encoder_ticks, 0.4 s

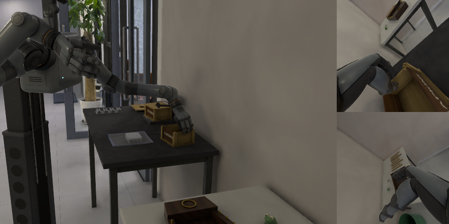R joints -29 55 69 141 -108 77 -59, 410 -372 1350, 86 44 -27, 31 -86 -40, 96, tips 17 -13 122, 29 106 123, 6 107 125, -18 107 121. L joints 15 40 -18 89 59 -53 -45, 612 294 899, 21 9 -97, -60 80 -5, 16, tips 16 -31 123, 25 -63 125, 6 -63 124, -14 -63 121. Torso joints 784. Base. Camera 818 -1359 1460, -17 95 -26, 98 18 2
1723,2671,2828,3649,814,2924,1378,96,17,-13,122,29,106,123,6,107,125,-18,107,121,2217,2500,1847,3063,2719,1441,1532,16,16,-31,123,25,-63,125,6,-63,124,-14,-63,121,784,0,0,2048

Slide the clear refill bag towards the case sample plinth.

1723,2671,2830,3650,815,2926,1379,96,17,-13,122,29,106,124,6,107,125,-18,107,121,2168,2563,1922,3205,2712,1376,1650,40,16,-16,123,26,-78,125,6,-78,124,-15,-78,120,784,0,0,2048
